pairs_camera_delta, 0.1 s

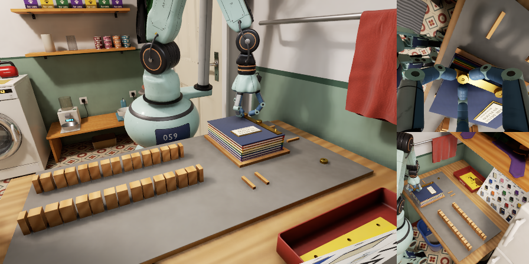R 167 -60 837, 4 92 40, 35 36 -86, 24, tips 0 -20 133, 17 10 132, -18 10 133. Base. Camera 363, -4 -92 -40

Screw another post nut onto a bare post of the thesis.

position x=+0 y=+0 z=-1 rotation rx=-1.2 ry=-27.0 rz=-11.8 grip=+1 thumb thumb_x=+0 thumb_y=+1 thumb_z=+0 index index_x=+0 index_y=+0 index_z=+0 middle middle_x=+0 middle_y=+0 middle_z=+0 | base forward=+0 left=+0 turn_left=+0.0
